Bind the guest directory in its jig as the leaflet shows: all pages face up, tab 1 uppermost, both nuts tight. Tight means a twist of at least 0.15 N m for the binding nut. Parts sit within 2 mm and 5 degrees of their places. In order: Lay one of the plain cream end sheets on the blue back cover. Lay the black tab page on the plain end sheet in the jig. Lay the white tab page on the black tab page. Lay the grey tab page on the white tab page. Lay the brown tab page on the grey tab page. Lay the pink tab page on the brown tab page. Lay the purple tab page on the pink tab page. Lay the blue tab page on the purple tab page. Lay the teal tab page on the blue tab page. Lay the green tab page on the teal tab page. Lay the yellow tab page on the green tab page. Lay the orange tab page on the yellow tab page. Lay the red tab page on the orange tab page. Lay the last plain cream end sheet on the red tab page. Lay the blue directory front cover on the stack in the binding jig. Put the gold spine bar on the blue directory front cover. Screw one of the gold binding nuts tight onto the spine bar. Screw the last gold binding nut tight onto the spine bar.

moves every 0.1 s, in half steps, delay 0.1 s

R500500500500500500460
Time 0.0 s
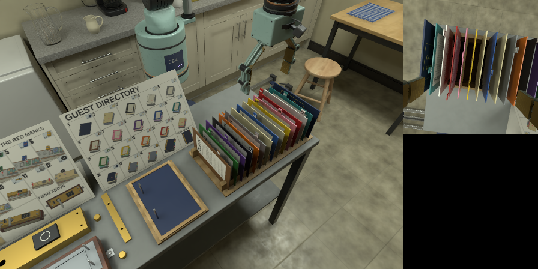C548 R550626421500600500418500443176e494484508

R491500492500500500460
R479498482500500500460
R460498466500500500460
R447498455500500500460
R436498443500500500460
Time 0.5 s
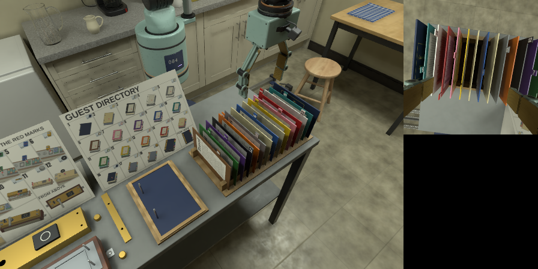C548 R545626418500600500418500443149e491484506

R430496438500500500460
R427496435500500500460
R424498435499500502460
R425498434499500502460
R425496434497500500460
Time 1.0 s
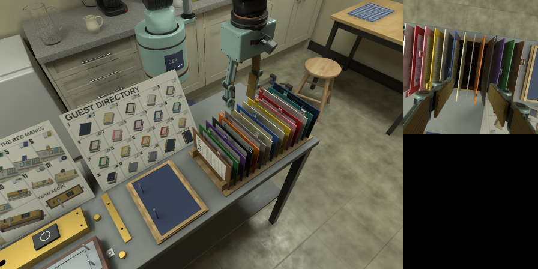C548 R526625401501600501418501443077e482488497

R424498435499500502460
R425498437497500503462
R433498440
R440498450
R454498458
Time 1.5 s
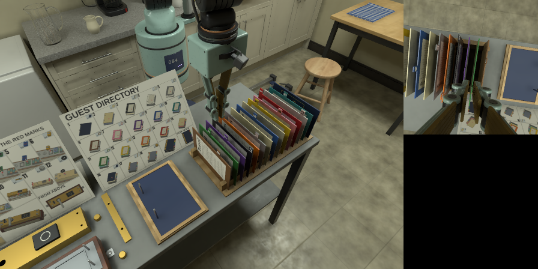C548 R505624383500600501418501443010e472493487

R468498470
R482498484
R492500494
R498502499
hold
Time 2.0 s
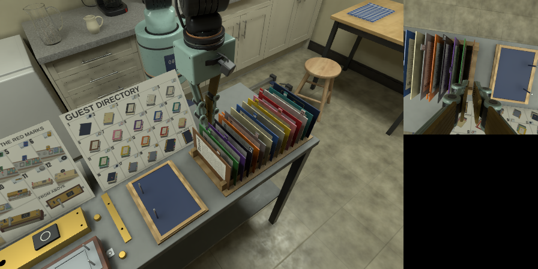C548 R498623377500600500418500443010e469496483

hold
R509502508
R522508521
R540514536500502500500
R554520551
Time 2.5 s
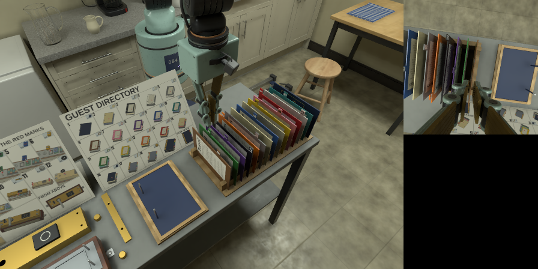C548 R501625380500600500418500443010e470495484

R565522560
R571524565
R574526568
R572528569
R571526568
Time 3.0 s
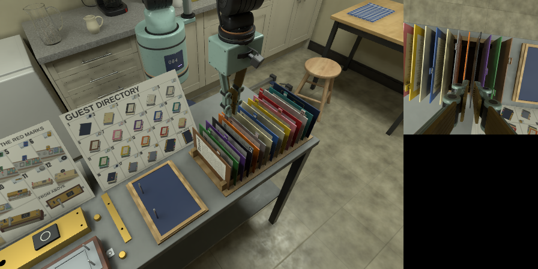C548 R520632397499600499417499444010e479491492

R566530564
R549540547
R525552523
R506556505
R500554497
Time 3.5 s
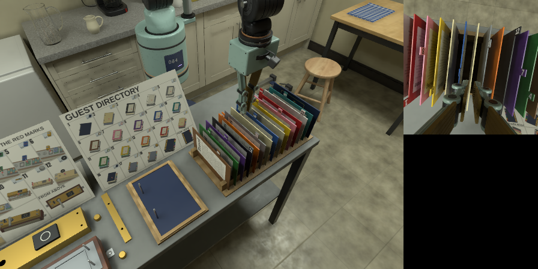C548 R532642409499600499417499444010e488490497

R498546499
R500540500
R500524500
R500508500
hold
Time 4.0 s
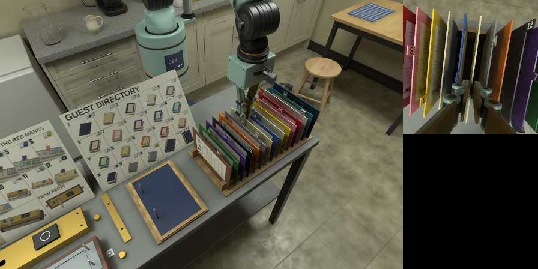C548 R532652409500600500417500444010e490496492

hold
R500500500500500500490
hold
hold
hold
hold
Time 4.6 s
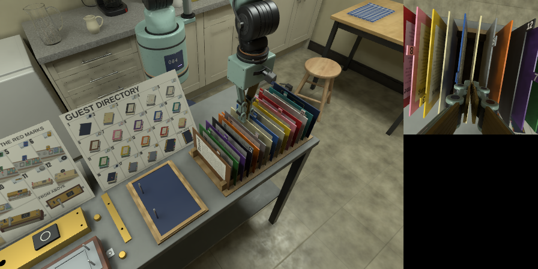C548 R532652409500600500417500444002e490496492

hold
R500496500
R500478500
R500454500
R500428500
R499412502
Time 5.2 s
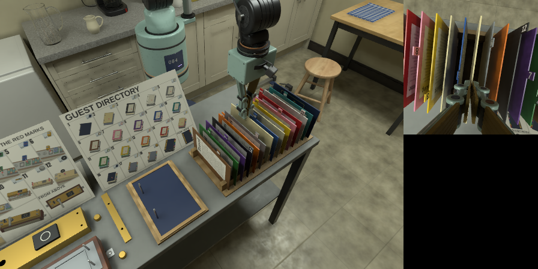C548 R532648409500600500417500444002e489493494

R499402502
R500396500
R501400498
R501408498
R500424500
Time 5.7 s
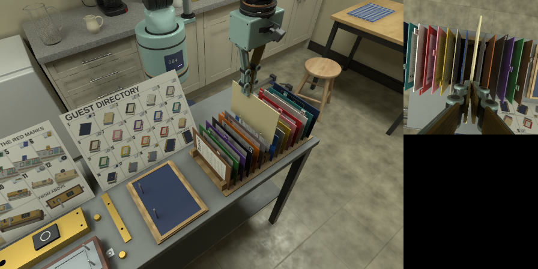C548 R532619409500600499417500444002e484484503

R500444500
R500474500
hold
hold
hold
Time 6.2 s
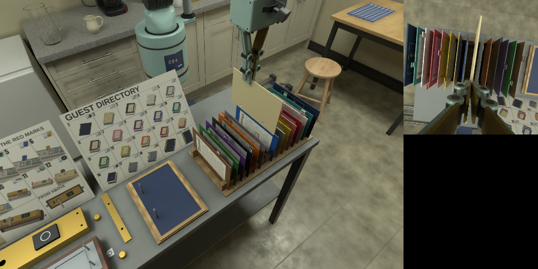C548 R532609409500600500417500444002e483481506

R498500499
R489500491497500503500
R476500482494500508500
R459502474490500512500
R450504466487500518500
R444506461485500521500
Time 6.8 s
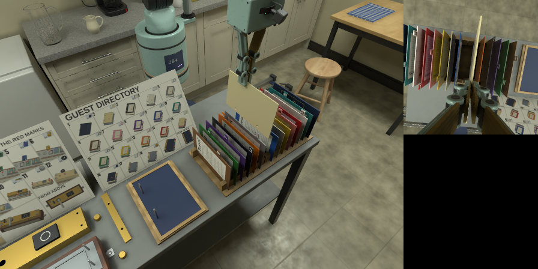C548 R528610406496600498418496444002e482481506

R440508457483500523500
R437510457482500524500
R437510457482500524500
R437512454482500527500
R435514456484500525500
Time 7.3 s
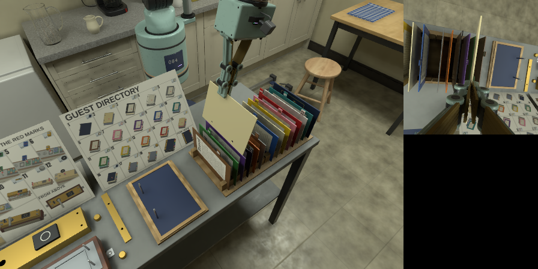C548 R511612394477596484421472446002e483482504

R437520457482500524500
R435524456481500526500
R438534455480500527500
R440544457481500529500
R441552458480498527500
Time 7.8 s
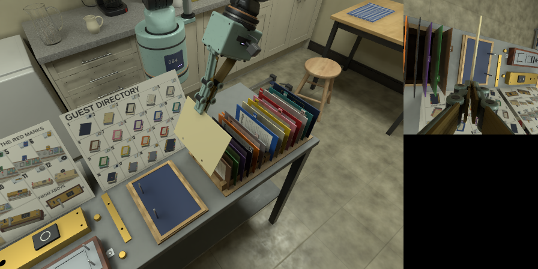C548 R494618382457586472429449452002e485487499

R443560459480498527500
R441566461480498527500
R443566459481500529500
R443564462480500527500
R449564462482498524500
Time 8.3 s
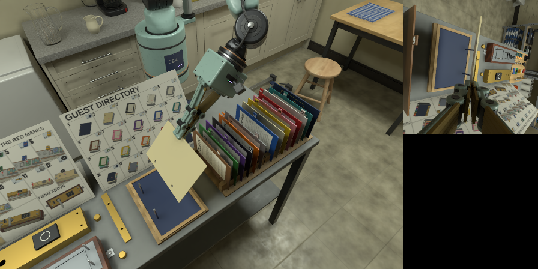C548 R478634371439568459444427462002e490500487

R458554472486498520500
R471546481490498515500
R486540491
R495534496
R500520500
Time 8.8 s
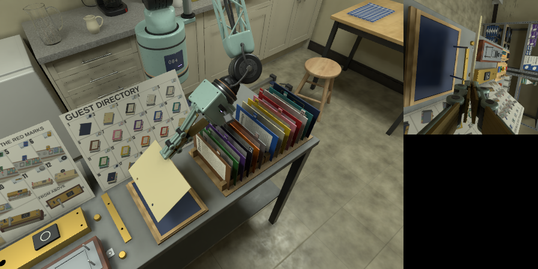C548 R468648365430553453456415470002e494515476

hold
hold
hold
R500506497
R503514497
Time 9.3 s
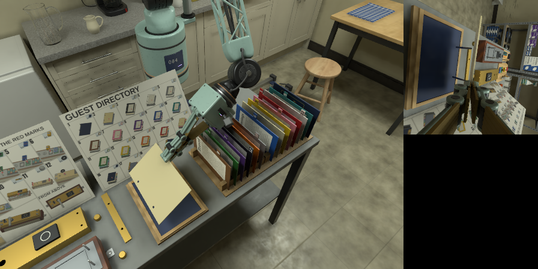C548 R468650365430553452456415470002e494516475

R501516498
R500512500
R500510500
R500508500500500500524
hold
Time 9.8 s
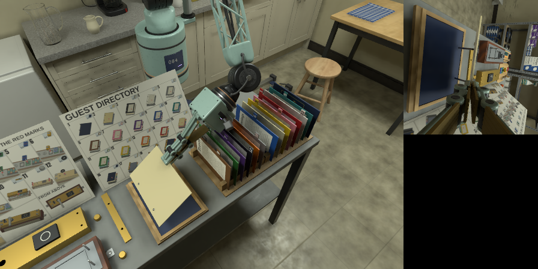C548 R468654364430553452456415470002e495519473

hold
hold
hold
hold
hold
R500508500502500494500
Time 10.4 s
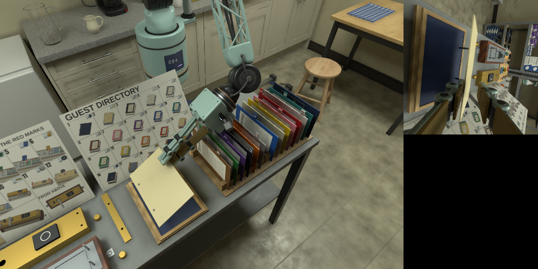C548 R468654364430553452456415470030e495519473

R502514501508500488500
R500518500510500485500
R500518500510500485500
R500522500511500483500
R500526500513500482500
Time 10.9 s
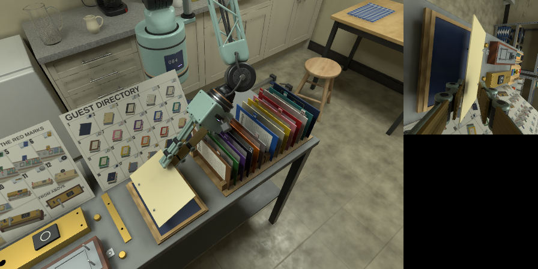C548 R468658364435563456448422465030e492517473

R498532499512500479500
R497536497512500479500
R496538499514498478500
R498538499514498478500
R497534500512500479500
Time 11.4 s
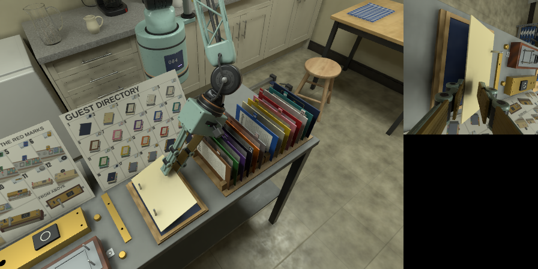C548 R468668364447577465436437456030e485517471

R500532500514500480500
R502530501513498482500
R502526501510498482500
R506520505509500484500
R509514508510500485500
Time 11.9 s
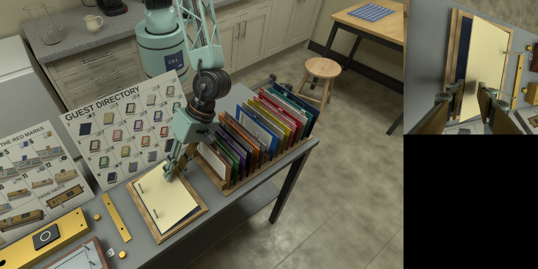C548 R468675364459587472428450451030e478518467

R515508510509500486500
R517504511509500486500
hold
R503500503
R502500501500500497500
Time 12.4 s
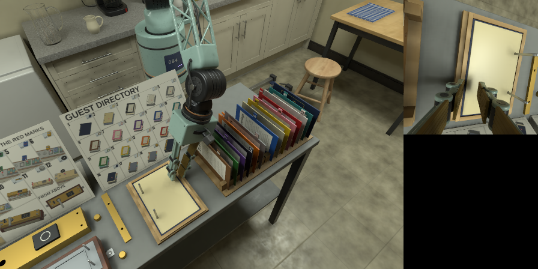C548 R471677366468592479424462448030e475518466

hold
hold
R502482501505500494500
R505458504510500488480
R512430508513500482500
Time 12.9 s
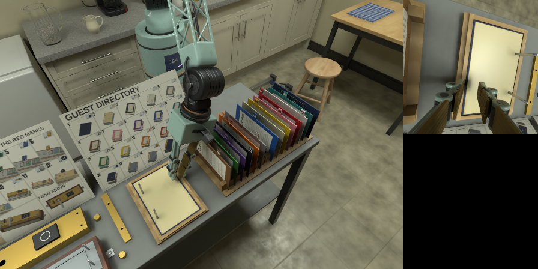C548 R472675367471594480423465447030e473517467

R525418511514500478500
R538408517517500477500
R550408524515500479500
R557412525515500479500
R560412528514500480500
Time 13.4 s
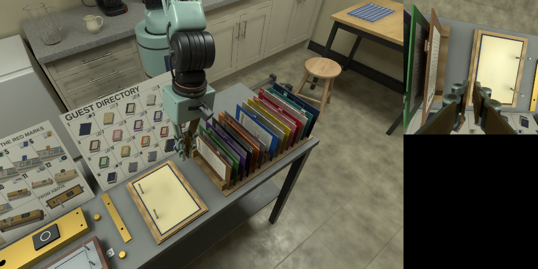C548 R481652371488599491418485444010e467505474

R567424533514500483500
R577440542512500486500
R585462551508500491500
R589484559507500495500
R590498561
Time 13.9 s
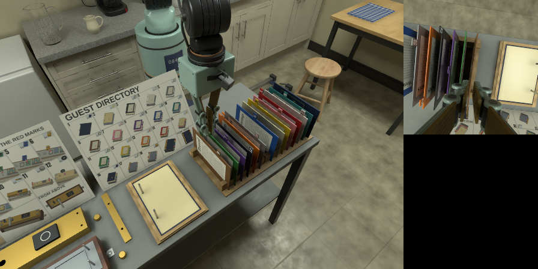C548 R501636382499600498417498444010e470497482

R583506557
R557528541
R527548520
R509558505
R502554501
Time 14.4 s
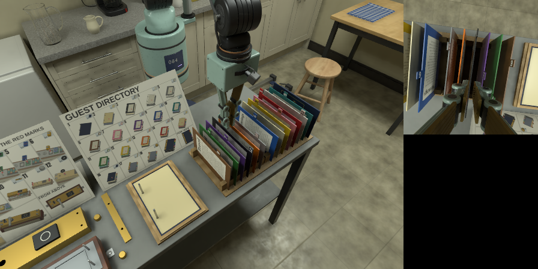C548 R516643392499600500417499444010e480496487

R500546500
R500538500
R500520500
hold
hold
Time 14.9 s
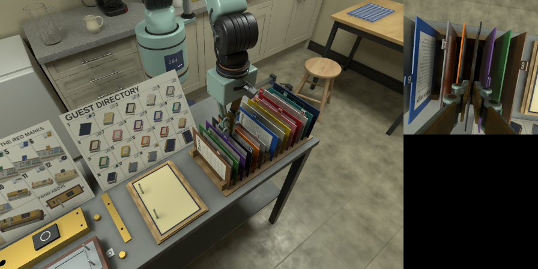C548 R516653393500600500417500444010e481501483

hold
R500502500500500500490
hold
hold
hold
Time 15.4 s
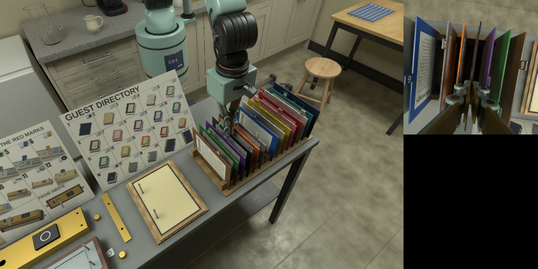C548 R516653393500600500417500443002e481501483

R500496500
R500478500
R500456500
R500432500
R500416500
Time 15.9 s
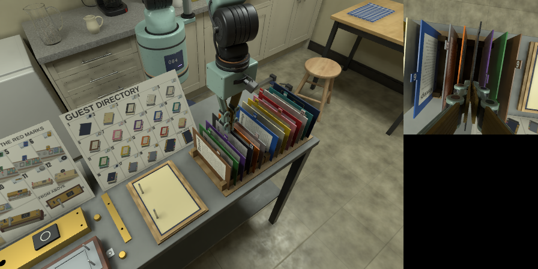C548 R516646393500600500417500444002e481498485

R499400502
R500396500
R501398498
R501406498
R500422500
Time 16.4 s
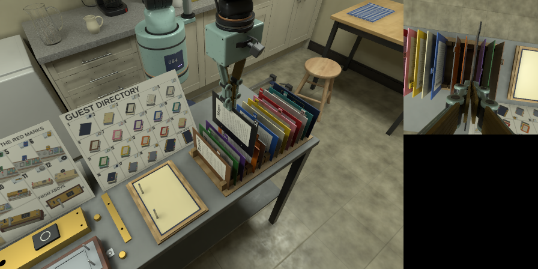C548 R516619392500600499417500444002e477489493

R500444500
R500472500
hold
hold
hold
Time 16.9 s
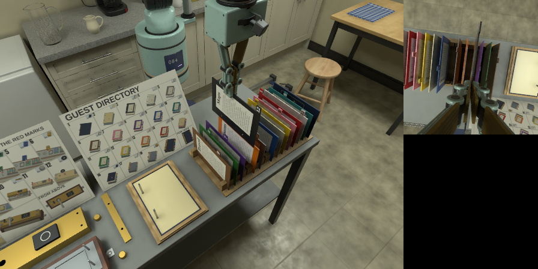C548 R516609393500600500417500444002e476486497

R491500492496500505500
R477502483491500511500
R464504475487500518500
R455506470483500523500
R449510465481500526500
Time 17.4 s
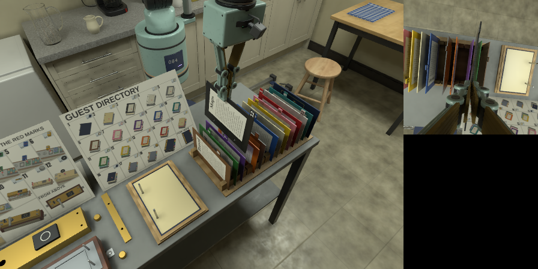C548 R511610389491599494418490444002e476486497

R443512462480500530500
R443518459478500532500
R444526461477500533500
R443536462477500533500
R444544463477498533500
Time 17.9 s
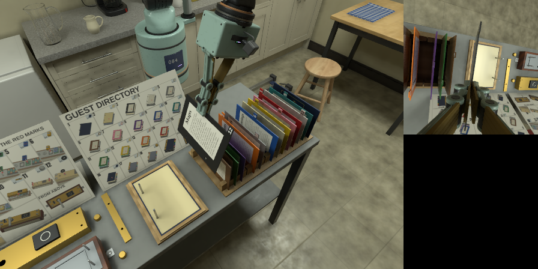C548 R496615378467592478424461449002e480488496

R449554462476498535500
R452560464476500535500
R450566463476500535500
R446572462476498535500
R447572463476498532500
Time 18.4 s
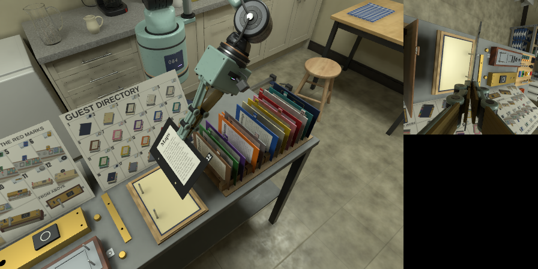C548 R481631368443573462440432459002e488498488

R452568464478498529500
R462558473483498523500
R474550481489498517500
R488542492492500509500
R495538496
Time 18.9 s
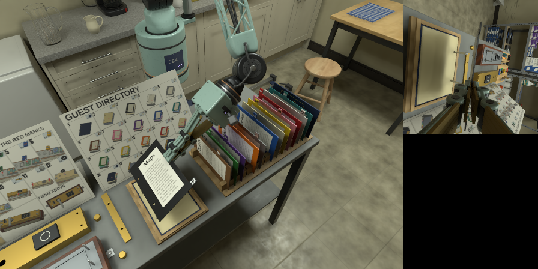C548 R471647361431554453455416470002e494515476

R500526500
R500516500
R499512502
R499512502
R500512500
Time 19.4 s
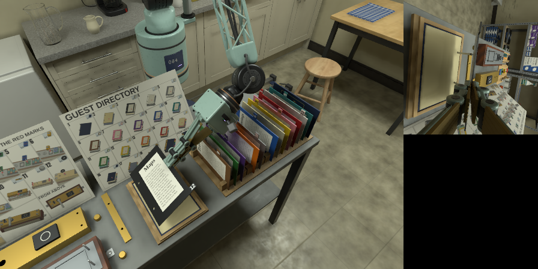C548 R470653361430553452456415471002e496520473

R502508501500500500524
hold
hold
hold
hold
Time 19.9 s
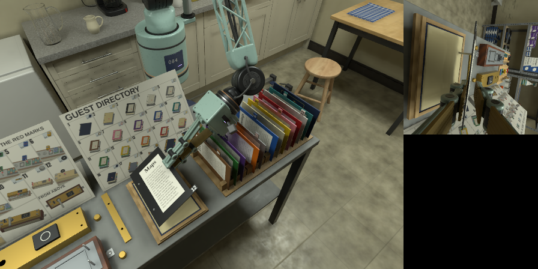C548 R471654361430553452456415471023e496521472

hold
R498502499501500498500
R500508500505500494500
R500514500508500491500
R500518500509500486500
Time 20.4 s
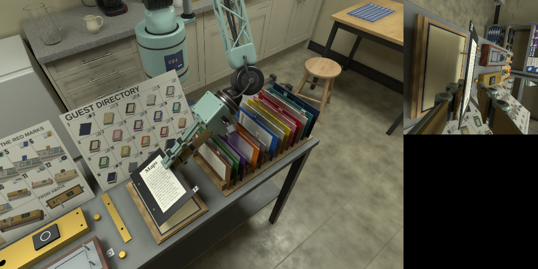C548 R471655361431556453454417469030e495521472

R500520500510500485500
R500520500511498483500
R498524499513498482500
R498530499512500479500
R498534499512500479500
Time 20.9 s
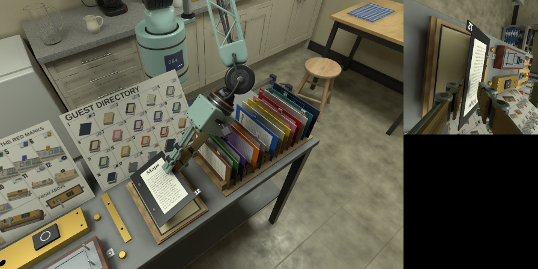C548 R471661361440568459444427461030e490519471

R497536497514500478500
R497536497514500478500
R498534499514498478500
R499530502514498480500
R500528503511500483500
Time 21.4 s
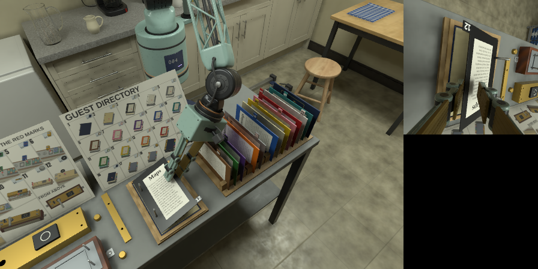C548 R470671361453582468432443453030e483519468

R503526503509500484500
R506520505509500484500
R510512506510500485500
R515510510510500485500
R515506513509500486500
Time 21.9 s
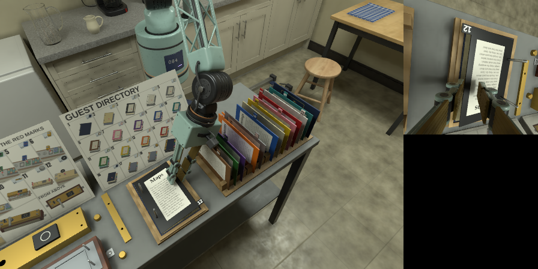C548 R472676362464590476425457449030e477520466

R509500508505500491500
hold
R502502501
hold
R500500500
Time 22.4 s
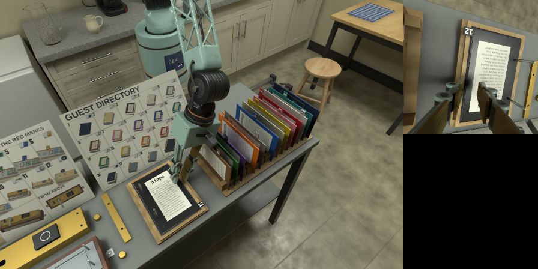C548 R474676363469593479423462448030e475520465

hold
R500488500503500497500
R503468503506500490500
R510442506511500483480
R521420510515500479500
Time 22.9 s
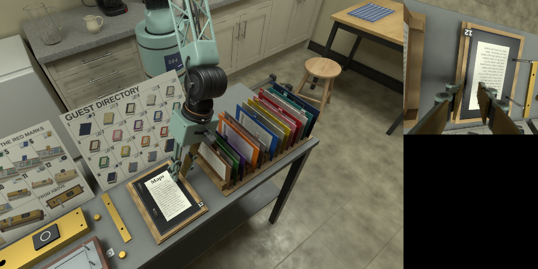C548 R474672364473594481422467447030e474518466

R537408515517500477500
R548404520515500476500
R559408526517500477500
R563410527515500479500
R571420534514500483500
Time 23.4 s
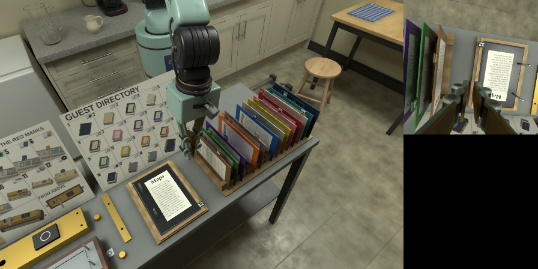C548 R484650368489599492418487444010e468506473

R580436544512500486500
R589462552509500489500
R593482560
R595494565
R595500565
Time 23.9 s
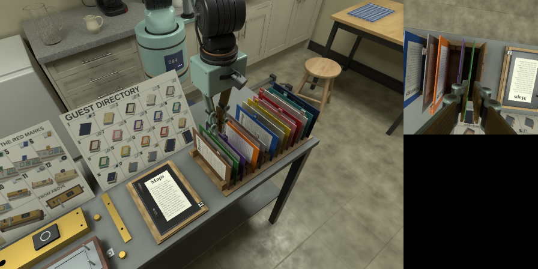C548 R509636382499600499417499444010e474499482

R593500563
R595500565
R595500565
R593498563
R593498566
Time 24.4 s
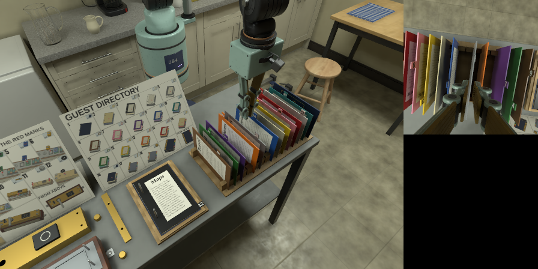C548 R534636399499600499417498444010e487495492

R593500566
R593500563
R595500562
R593502563
R590500563
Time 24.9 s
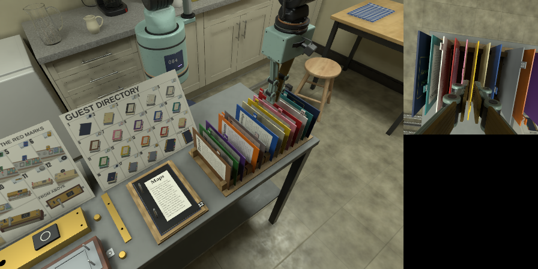C548 R560636417499600499417498444010e501493501

R575514551
R548536533
R522554514
R506558505
R500552500
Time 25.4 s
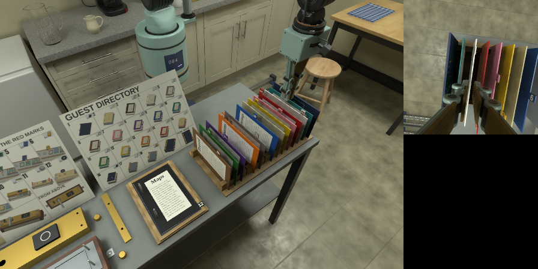C548 R574644426499600499417498444010e511496505

R498544499
R498528499
R500514500
hold
hold
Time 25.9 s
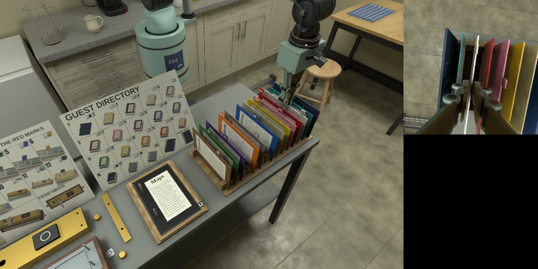C548 R574652426500600500417500444010e513500502

hold
R500502500500500500490
hold
hold
hold
hold
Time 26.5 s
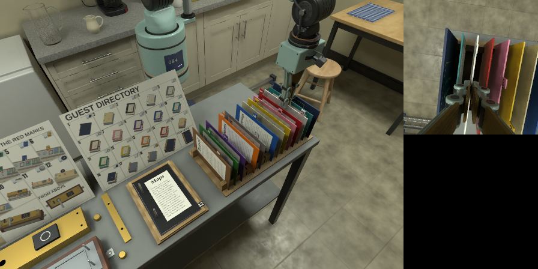C548 R574653426500600500417500444002e513500502

hold
R500488500
R500468500
R500442500
R500422500
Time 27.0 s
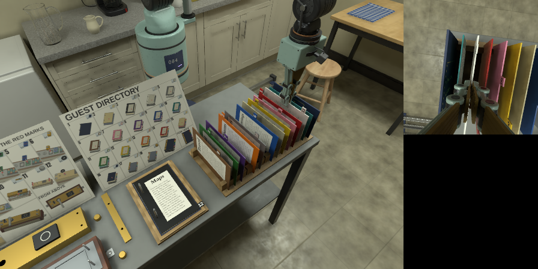C548 R574648427500600500417500444002e512499503

R500406500
R500398500
R500398500
R500400500
R500412500
